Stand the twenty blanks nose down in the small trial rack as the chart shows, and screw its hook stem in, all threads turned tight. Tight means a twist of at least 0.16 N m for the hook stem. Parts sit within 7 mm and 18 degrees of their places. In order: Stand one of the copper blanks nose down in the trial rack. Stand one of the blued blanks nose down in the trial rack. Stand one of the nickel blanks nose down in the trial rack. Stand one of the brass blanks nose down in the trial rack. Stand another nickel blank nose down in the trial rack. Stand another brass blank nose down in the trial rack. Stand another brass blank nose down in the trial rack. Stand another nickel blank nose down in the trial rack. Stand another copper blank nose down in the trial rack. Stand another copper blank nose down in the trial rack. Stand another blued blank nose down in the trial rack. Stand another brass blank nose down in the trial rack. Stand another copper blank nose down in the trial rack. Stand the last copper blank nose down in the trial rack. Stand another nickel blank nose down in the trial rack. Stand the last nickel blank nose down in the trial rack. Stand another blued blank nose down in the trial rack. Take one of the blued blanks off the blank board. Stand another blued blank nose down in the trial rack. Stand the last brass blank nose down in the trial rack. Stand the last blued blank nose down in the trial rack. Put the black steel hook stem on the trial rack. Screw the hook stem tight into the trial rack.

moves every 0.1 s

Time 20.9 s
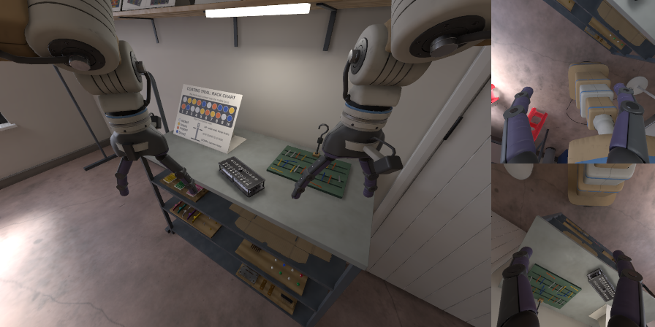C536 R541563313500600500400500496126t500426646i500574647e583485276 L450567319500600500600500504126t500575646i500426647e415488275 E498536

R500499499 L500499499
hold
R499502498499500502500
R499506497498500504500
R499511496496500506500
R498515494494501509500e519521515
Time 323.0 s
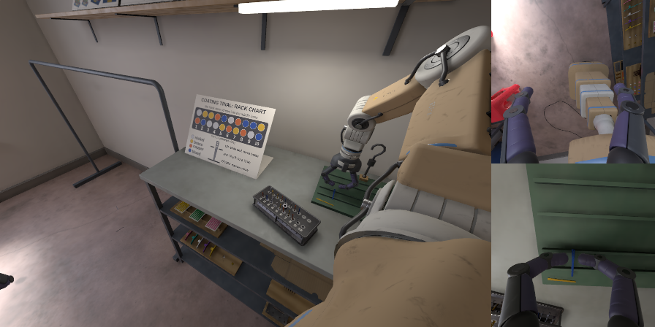C536 R583617374500600500587500451013t500485630i500515630e587509330 L400566261500600499570500571126t500575646i500426647e404489205 E455536

R499510496
R500509497
R500506498
hold
Ri500500501
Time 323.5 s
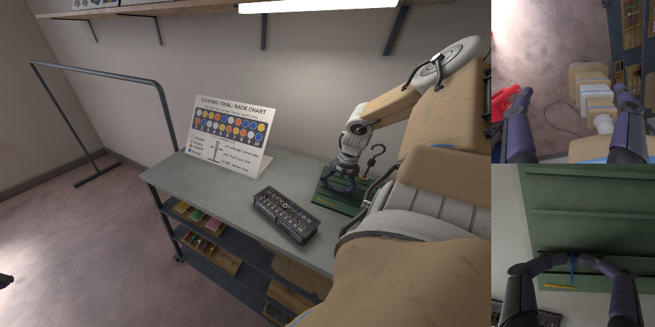C536 R583622374500600501587500451013t500485630i500515630e587512331 L400566261500600499570500571126t500575646i500426647e404489205 E455536

Rt500500501
hold
Rt500505501i500496501
Ri500495500
R501500498t500504500i500495500
Rt500503500i500495500
Rt500503500i500495500
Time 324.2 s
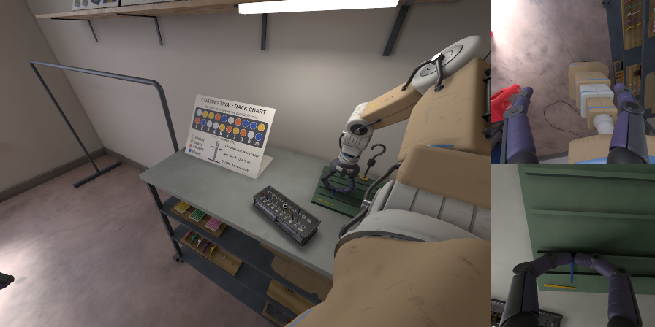C536 R583622374500600501587501451001t500491630i500508630e587512331 L400566261500600499570500571126t500575646i500426647e404489206 E455536

Rt500503500
Rt500499500i500499500
Rt500501499i500497498
Rt500503497i500494496
Rt500504497i500493496
R500499499
R500497499
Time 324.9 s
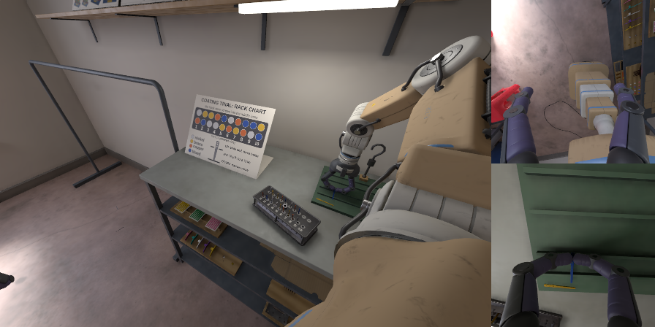C536 R583622374500600500587500451000t500491629i500508630e587512331 L400566261500600499570500571126t500575646i500426647e404489206 E455536

R499494498
R499489497500502500500
R497485495499507502500
R493485490498518506500
R488485485497529509500
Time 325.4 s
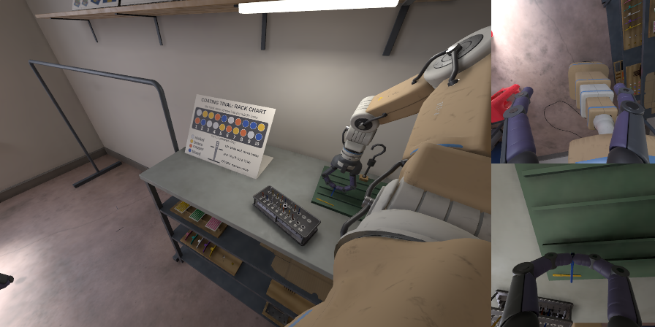C536 R581616371494600499576504435000t500491629i500508630e589509328 L400566261500600499570500571126t500575646i500426647e404489205 E455536

R484486480495538512500
R481487477492544514500
R479488476488546515500
R479487476486548515500
R479487476483547515500
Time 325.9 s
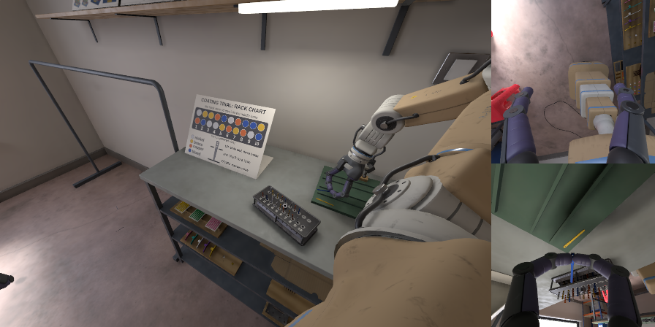C536 R569610360467594497502498400000t500491629i500508630e600509316 L400566261500600499570500571126t500575646i500426647e403489205 E455536

R479488476480544515500
R479489477477543514500
R481489477475542514500
R481488477473542514500
R481489478471539513500
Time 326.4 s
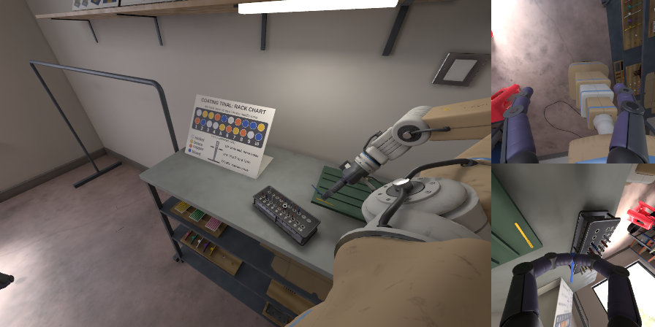C536 R558604348441580495439451438000t500491629i500508630e609514303 L400566261500600499570500571126t500575646i500426647e403489206 E455536

R481489479468537514500
R482490480466536514500
R483491480463534513500
R483491480461532513500
R485491482459529513500
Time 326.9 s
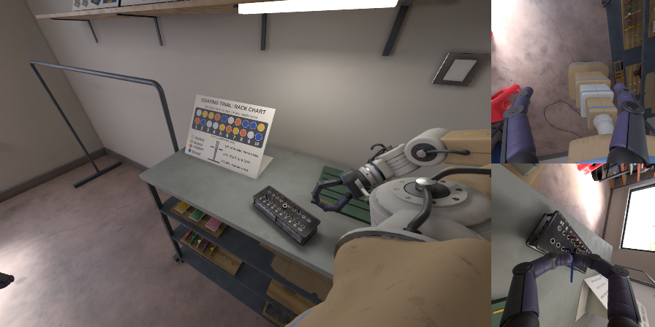C536 R548599338420559492441423526000t500491629i500508630e616524293 L400566261500600499570500571126t500575646i500426647e403489206 E455536

R486492484459526513500
R488493485457524512500
R488494486455522512500
R490495488454519512500
R491497489456516511500
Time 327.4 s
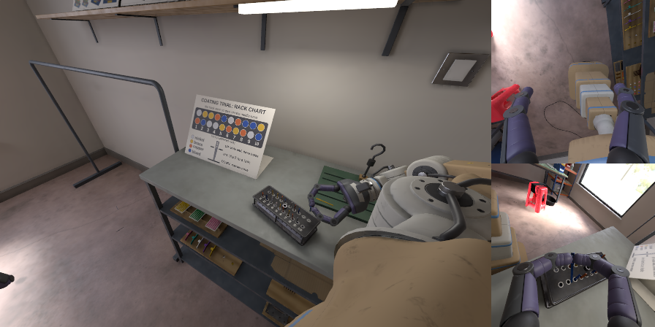C536 R541596331406532491479467592000t500491629i500508630e619538286 L400566261500600499570500571126t500575646i500426647e403489206 E455536

R492501492464512509500
R492504494473508507500
R494505496484504504500
R496504497
R497502498499500500500
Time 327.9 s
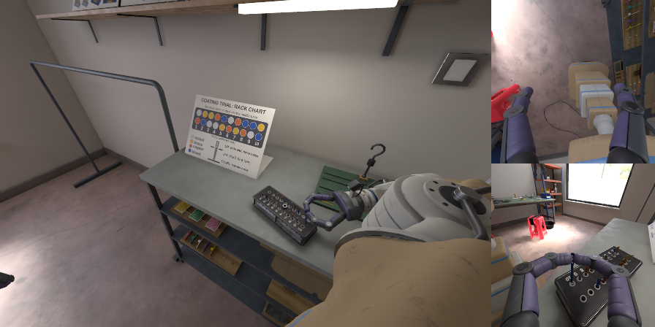C536 R538598329403521491491499600000t500491629i500508630e619547285 L400566261500600499570500571126t500575646i500426647e403489206 E455536

hold
R500499499
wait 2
R498501500500501499500
R496504500
R497506500
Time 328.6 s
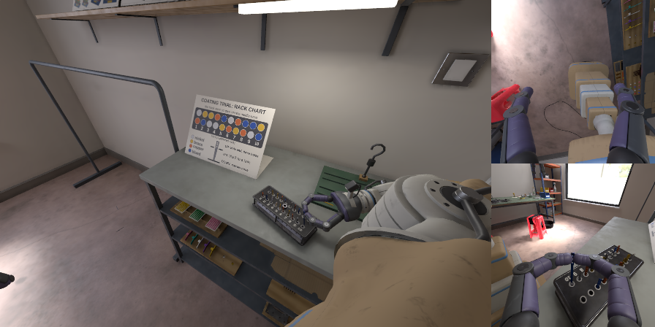C536 R537599329403522492491500600000t500491629i500508630e618548285 L400566261500600499570500571126t500575646i500426647e403489206 E455536

R499508500
R500508499
R501507498500500499500
R502505499
R504505499
